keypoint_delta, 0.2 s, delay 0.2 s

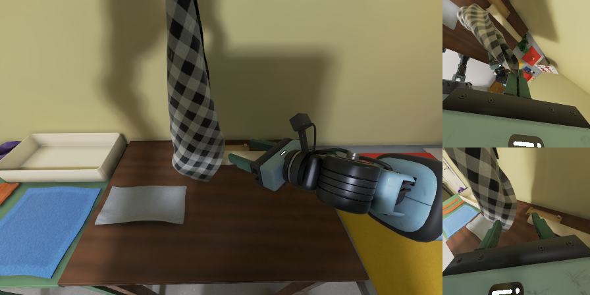R 56 305 297, -63 38 68, 74 1 67, 64. L -48 -24 331, 54 83 15, 71 -54 45, 2. Base. Head 0 45. Camera 1336, 0 70 71, 100 0 0

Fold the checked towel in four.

R493497502502500505505500502 L499500499502497507499501497 B500500500
